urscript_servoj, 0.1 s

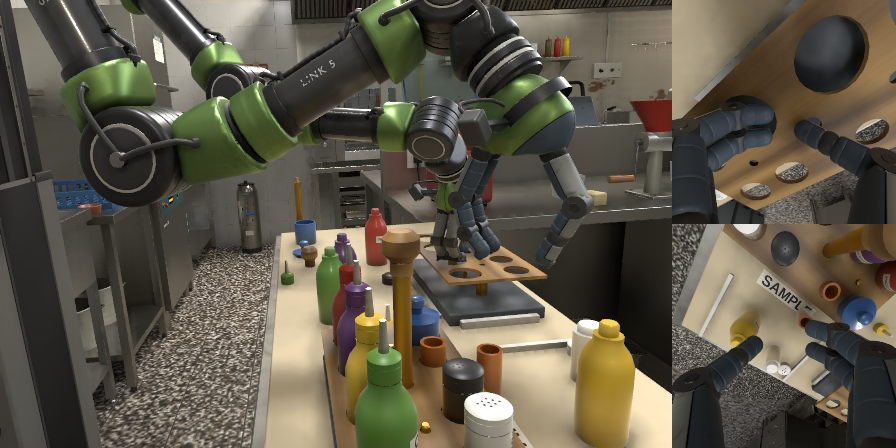R joints 13 15 103 -22 -84 -148, 575 -375 1106, 0 0 -100, -66 75 0, 39, tips 0 -29 145, 12 28 146, -12 28 146. L joints -31 36 49 -41 -75 -96, 649 -31 982, 4 0 -100, 70 71 3, 17, tips 0 17 129, 12 -17 131, -12 -17 131. Torso joints 813. Base. Camera 366 -790 1238, 9 97 -23, 99 -11 -5
servoj([0.2222, 0.2683, 1.7930, -0.3876, -1.4716, -2.5903]) # right
rq_move(176) # right
set_thumb([0.000, -0.029, 0.145]) # right
set_index([0.012, 0.028, 0.146]) # right
set_middle([-0.012, 0.028, 0.146]) # right
servoj([-0.5353, 0.6296, 0.8476, -0.7233, -1.3128, -1.6691]) # left
rq_move(221) # left
set_thumb([0.000, 0.017, 0.129]) # left
set_index([0.012, -0.017, 0.131]) # left
set_middle([-0.012, -0.017, 0.131]) # left
set_torso([0.813])
set_base([0.000, 0.000, 0.0000])

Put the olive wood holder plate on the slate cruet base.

servoj([0.2224, 0.2674, 1.7948, -0.3874, -1.4722, -2.5907]) # right
rq_move(175) # right
servoj([-0.5353, 0.6272, 0.8451, -0.7248, -1.3081, -1.6639]) # left
rq_move(251) # left
set_thumb([0.000, 0.013, 0.126]) # left
set_index([0.012, -0.014, 0.129]) # left
set_middle([-0.012, -0.014, 0.130]) # left
set_base([0.000, 0.000, 0.0002])
